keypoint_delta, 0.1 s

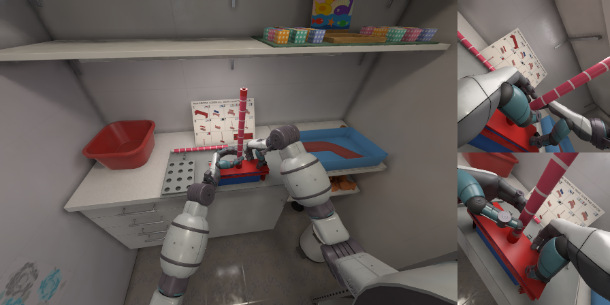R 130 560 553, 0 100 0, -52 0 85, 45, tips 21 26 153, 30 91 155, 6 91 154. L 43 496 533, 90 0 43, 43 0 -90, 32, tips 21 -32 153, 30 -84 154, 6 -84 155. Base. Head -8 42. Camera 1552, 0 67 74, 100 0 0

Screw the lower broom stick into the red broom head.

R500516500506500494498501506t500495501i500504501m500500500 L496501484499501500499501500t500500500i500500500m500500499 B500500500
